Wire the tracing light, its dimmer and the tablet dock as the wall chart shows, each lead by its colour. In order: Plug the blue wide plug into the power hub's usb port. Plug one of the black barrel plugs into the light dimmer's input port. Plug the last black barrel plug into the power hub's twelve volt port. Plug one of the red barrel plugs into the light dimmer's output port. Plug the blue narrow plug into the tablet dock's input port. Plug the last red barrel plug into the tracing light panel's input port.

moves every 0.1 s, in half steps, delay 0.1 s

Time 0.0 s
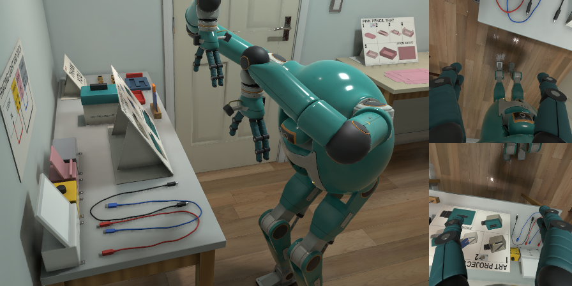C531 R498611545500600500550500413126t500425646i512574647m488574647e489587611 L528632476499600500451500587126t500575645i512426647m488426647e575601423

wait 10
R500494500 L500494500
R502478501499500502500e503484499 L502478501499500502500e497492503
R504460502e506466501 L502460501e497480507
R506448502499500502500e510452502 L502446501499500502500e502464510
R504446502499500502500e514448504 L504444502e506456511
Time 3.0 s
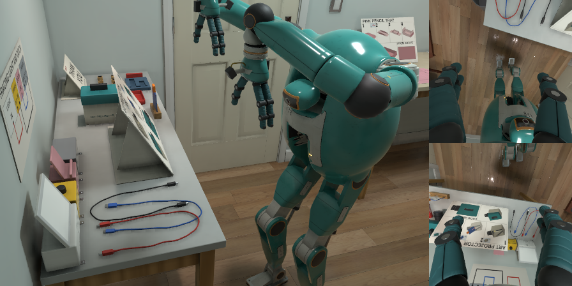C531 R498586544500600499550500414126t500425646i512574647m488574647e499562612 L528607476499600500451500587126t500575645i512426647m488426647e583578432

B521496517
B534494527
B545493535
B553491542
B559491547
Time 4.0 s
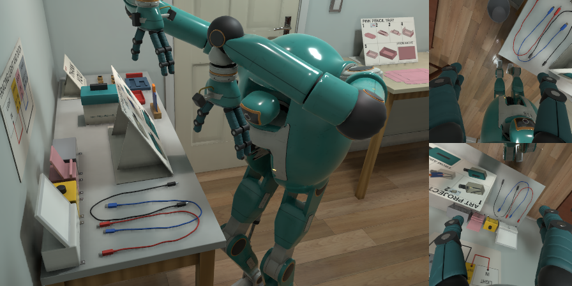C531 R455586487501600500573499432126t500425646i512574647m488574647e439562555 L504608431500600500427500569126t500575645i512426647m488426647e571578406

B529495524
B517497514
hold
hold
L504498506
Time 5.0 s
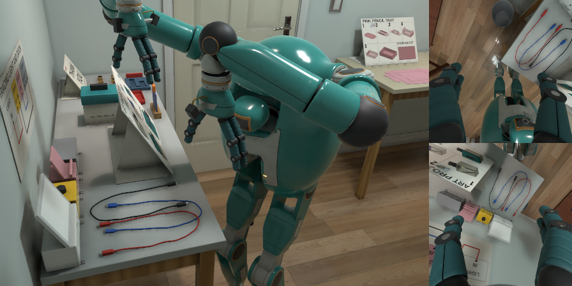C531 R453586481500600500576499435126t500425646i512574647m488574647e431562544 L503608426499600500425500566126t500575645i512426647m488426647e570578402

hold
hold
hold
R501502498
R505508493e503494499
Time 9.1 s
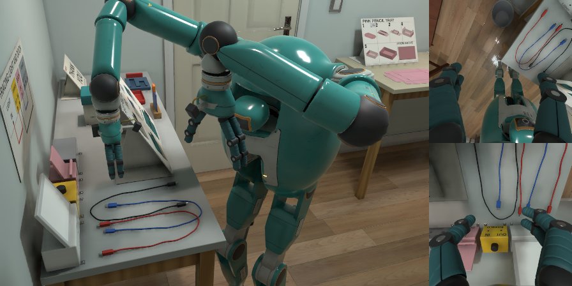C531 R435658473500600500531500405073t500449646i512539642m488539642e434559536 L503607426499600499425500566126t500575645i512426647m488426647e570577402

R489566504500510500500t500509496i500489489m500489489e488538486
R490558502500508500500t500509492i500490494m500490494
R493552501500506500500t500509489i500490498m500490498
R493544501499504502500t500512487i500494499m500494499
R493536501499504502500t500511491i500495500m500495500
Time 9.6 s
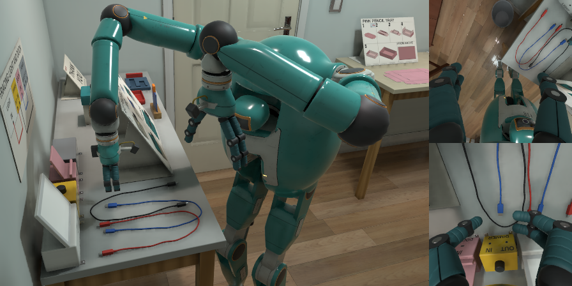C531 R432674473499600501524501403043t500464635i512524631m488524631e432568532 L503608426499600499425500566126t500575645i512426647m488426647e570577402

R495528502t500509495
R497520501t500506498
R497510501t500505500i500499500m500499500
R500506500t500505500
R500502500t500505499i500498499m500498499
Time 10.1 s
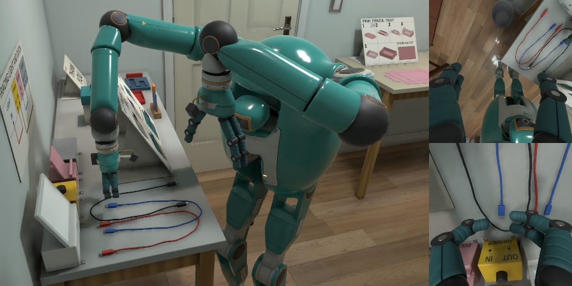C531 R431678474499600500523500403029t500475630i512522631m488522631e431571531 L503607426499600499425500566126t500575645i512426647m488426647e570577402

Rt500502500i500500499m500500499
hold
Ri500501500m500501500
R500502500
R500512500
R501524498
R501534498e500518485
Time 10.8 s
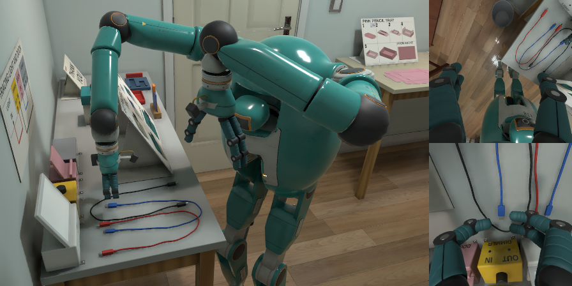C531 R431680474499600500523500403027t500477630i512521630m488521630e431573530 L503607426499600499425500566126t500575645i512426647m488426647e570577402

R501542498499498497500e501522483
R501542498e500526485
R501538498
R500530500
R500520500
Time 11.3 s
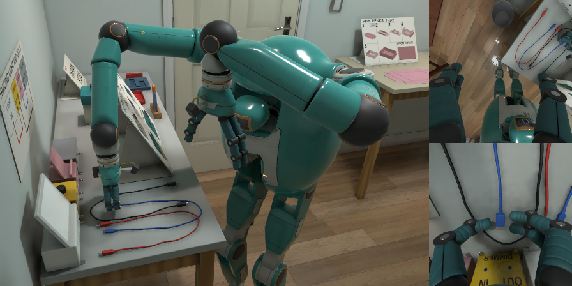C531 R432691473501600500524500403027t500477630i512521630m488521630e431579526 L503607426499600499425500566126t500575645i512426647m488426647e570577402

hold
R500502500
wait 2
R500502500
R498504499
R498506499
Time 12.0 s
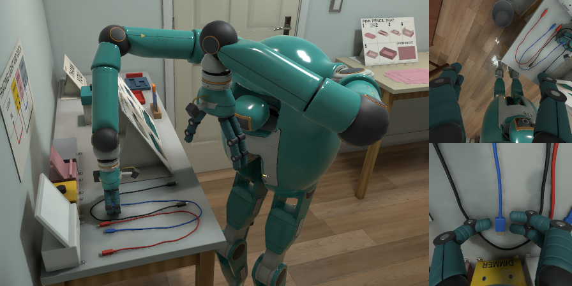C531 R432693473501600500524500403027t500477630i512521630m488521630e431580526 L503607426499600499425500566126t500575645i512426647m488426647e570577402

R500500500
hold
hold
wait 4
R502502501
Rt500504500i500497500m500497500
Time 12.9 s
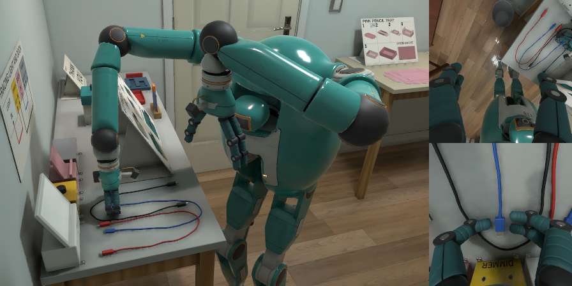C531 R432693473500600500524500403027t500477629i512521630m488521630e431581526 L503607426499600499425500566126t500575645i512426647m488426647e570577402

Rt500505500i500495500m500495500
R500502500
Rt500503500i500495500m500496500
Rt500502500i500495500m500496500
R500504500t500502500m500496500
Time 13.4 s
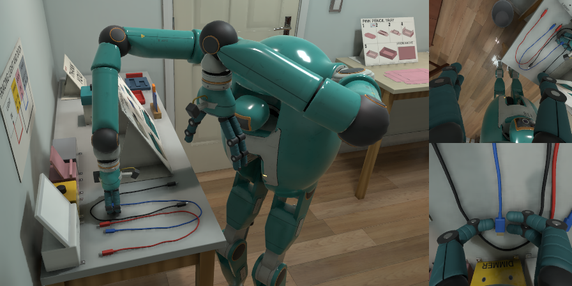C531 R432693473501600500524500403015t500483629i512515630m488515630e431581526 L504607426499600499425500566126t500575645i512426647m488426647e570577402

Rt500503501i500496501m500496501
R500502500t500503501i500496501m500496501
Rt500498501i500498501m500501501
Rt500503498i500497498m500497498
Rt500508494i500494495m500493495
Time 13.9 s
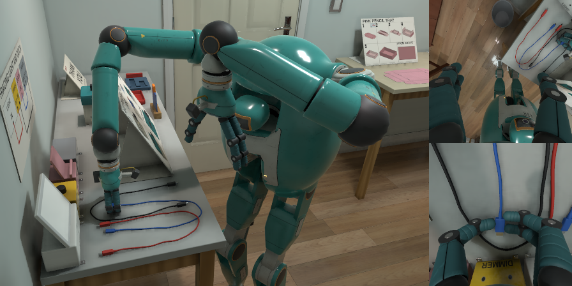C531 R432693473501600500524500403012t500483629i512512631m488513631e431581526 L504608426499600500425500566126t500575645i512426647m488426647e570577402

R499502502t500513492i500490494m500490494
Rm500490495
Rt500511494m500490496
hold
R500502500t500512494
R500504500i500492496m500489495
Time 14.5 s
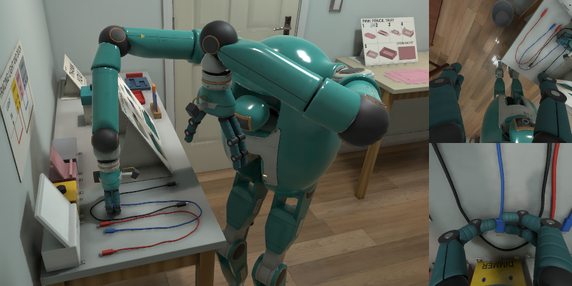C531 R432693473500600500524500403009t500485629i512509629m488513630e431581526 L504607426499600499425500566126t500575645i512426647m488426647e570577402

Rt500513493i500491496
Rt500513492m500488494
hold
Rt500514492i500490495
R500502500
R500494500
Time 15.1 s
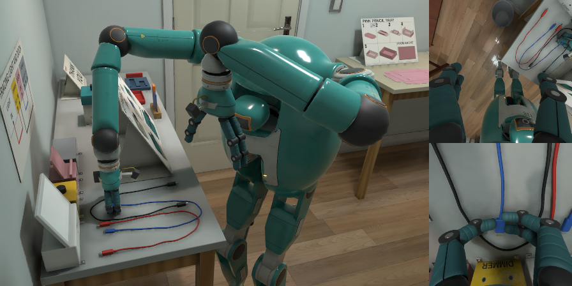C531 R432693473500600500524500403008t500485629i512509629m488513630e431581526 L504608426499600499425500566126t500575645i512426647m488426647e570577402

R500482500
R499464502
R495450507
R485444524500498500500
R473446543500496500500
